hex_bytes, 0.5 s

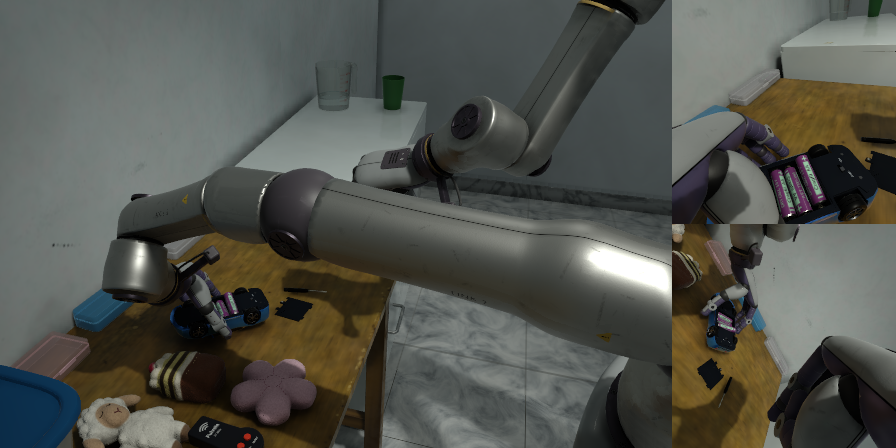R 63 397 774, -1 86 50, -95 -16 26, 0, tips 23 48 88, 22 52 137, 5 36 99, -11 30 88. L -207 579 766, 42 88 20, 41 1 -91, 93, tips 17 2 137, 28 -106 138, 5 -108 138, -17 -107 134. Camera 612, 0 47 88, 100 0 0

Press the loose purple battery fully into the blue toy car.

800800800800800800FFF8008008008008008008008008008008008008088078087F48008113FD8017CE80080185E806800850800809859800
